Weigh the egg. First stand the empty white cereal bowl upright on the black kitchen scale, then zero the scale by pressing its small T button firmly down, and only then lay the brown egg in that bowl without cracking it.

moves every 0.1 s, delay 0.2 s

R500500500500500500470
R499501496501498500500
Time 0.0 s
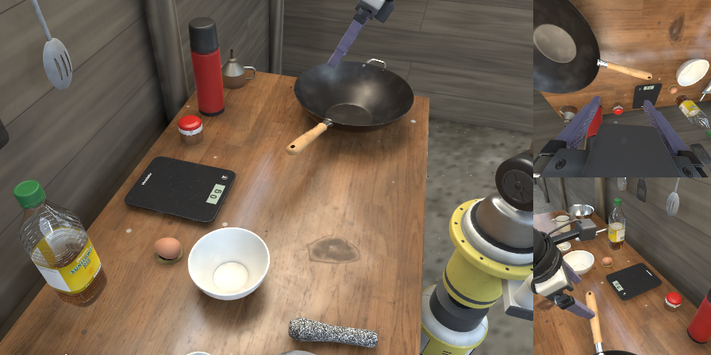C544 R535607447457590498463481409080e594528387

R497503489502495500500
R494507480504492499500
R491510471505488498500
R490511466506485498500
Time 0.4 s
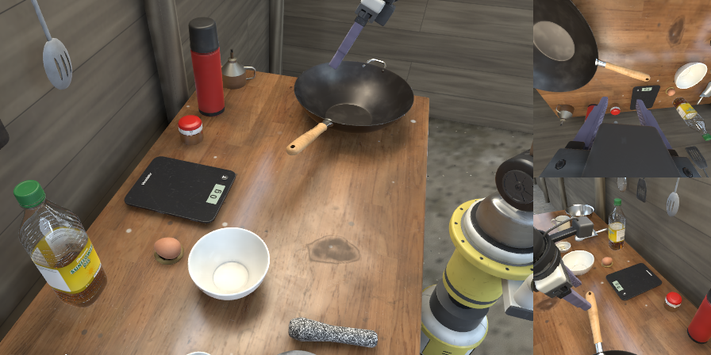C544 R533609442458591498469484406050e594527384

R490512463507484499500
R489512462508484499500
R489512462508484499500
R489512462507483498500
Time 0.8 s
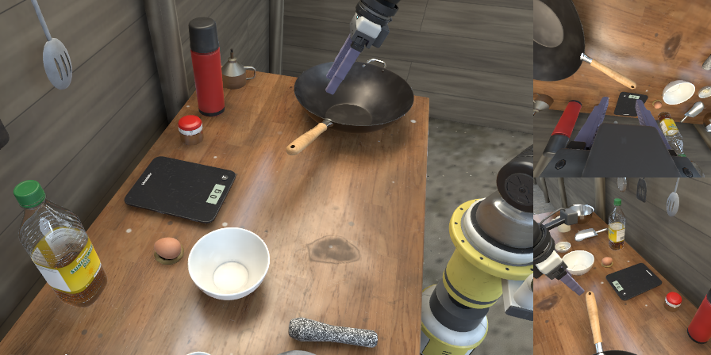C544 R529614427461592499492495400050e596526377

R489512461507483498500
R489512461507484498500
R489512462507484499500
R488512462506483499500
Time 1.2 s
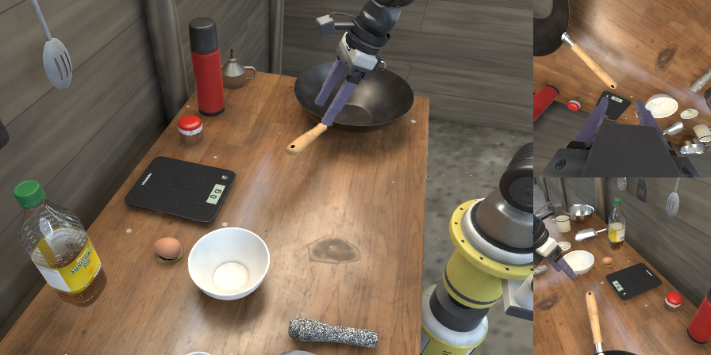C544 R524619410464593500516507402050e598526372

R489512462506483498500
R489512462507484498500
R489512462507484499500
R488512462507483499500
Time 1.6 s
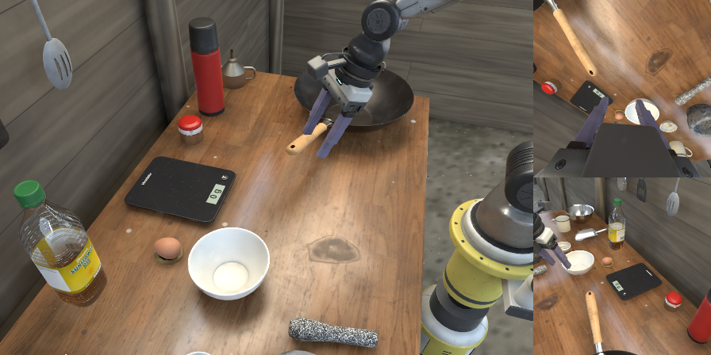C544 R518624393467594502541516410050e597527370

R488512462507483499500
R488513460507484498500
R487515458506484498500
R486517459506484499500
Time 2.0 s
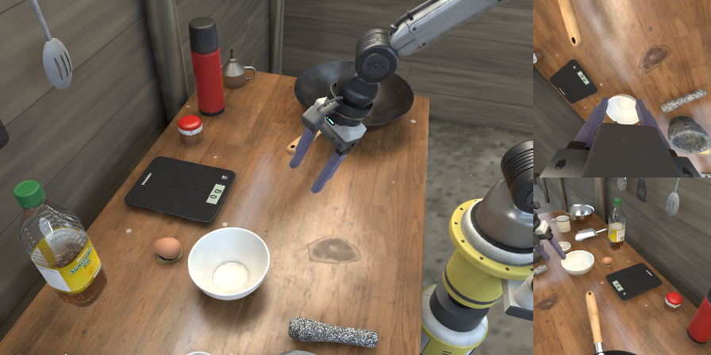C544 R513630377468595504562524425050e592528368

R486518462507484499500
R487519468507483498500
R488521475507483498500
R490521482506484499500
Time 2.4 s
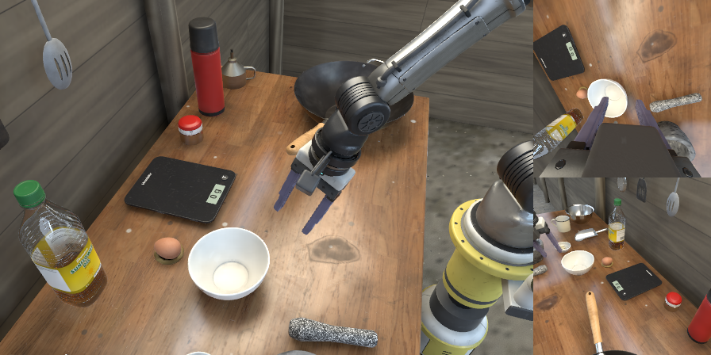C544 R507638360470595507579529446050e581531363

R491520488506486499500
R493517494505488499500
R496512498503491499500
R498506500502495500500
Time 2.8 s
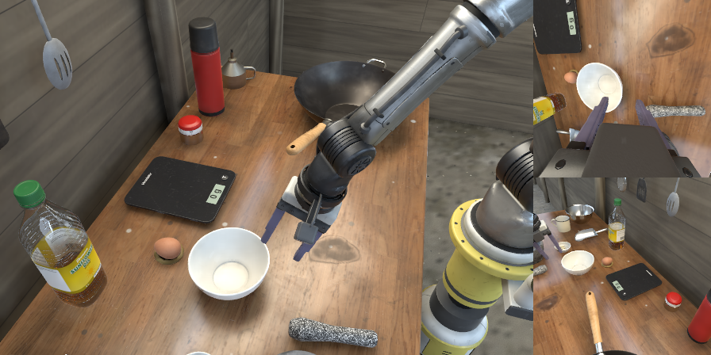C544 R503646355470595509589531467050e572535360

hold
hold
R500501500
R498507501
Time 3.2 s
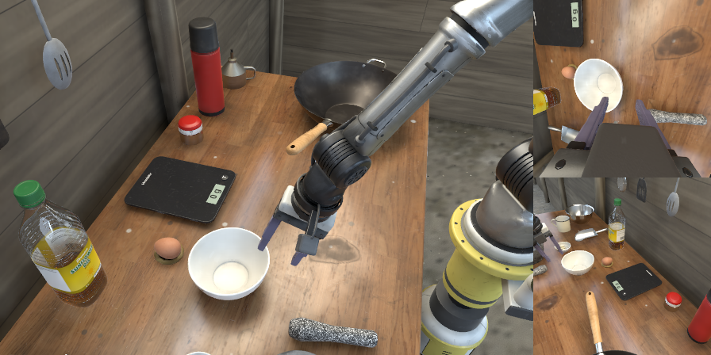C544 R502648355470595510590532472050e571536359

R495514501
R491522501
R489528501
R490531502
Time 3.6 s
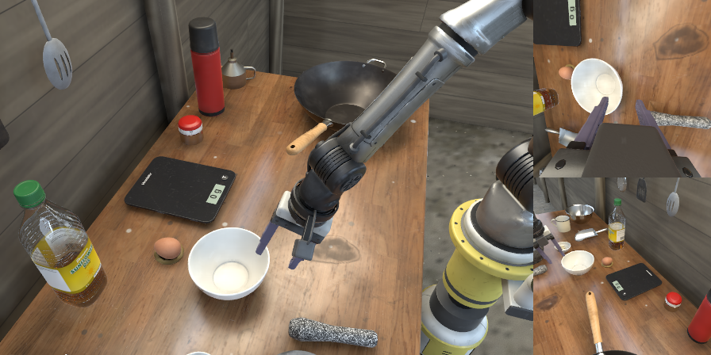C544 R500654355470595510590532471050e566539359

R491528503
R493521502
R495514501500500500460
R497508501500500500460
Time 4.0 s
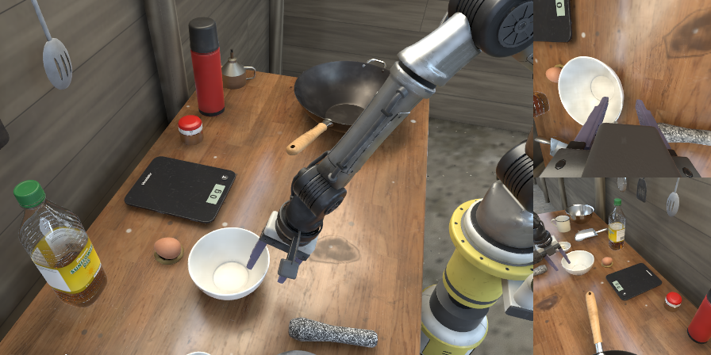C544 R496665356470595510590532471050e557547358

R499503501500500500460
R500501500500500500465
hold
hold
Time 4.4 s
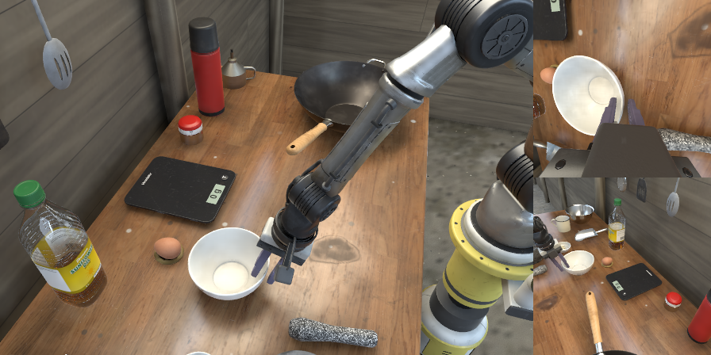C544 R496668356470595510591531471012e555548358

hold
R499499500
hold
hold
hold
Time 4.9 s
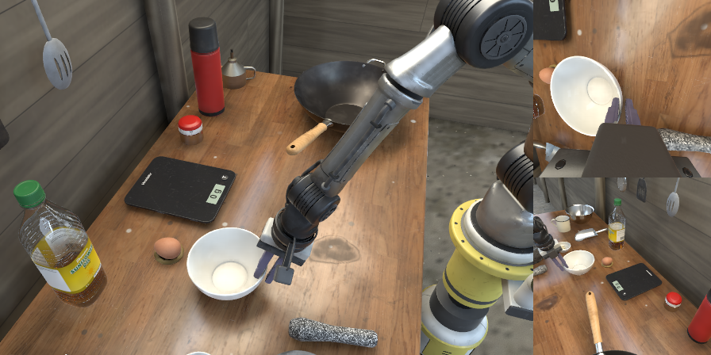C544 R496668356471595510591531471011e555548358

hold
R499498500
hold
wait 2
R499487501
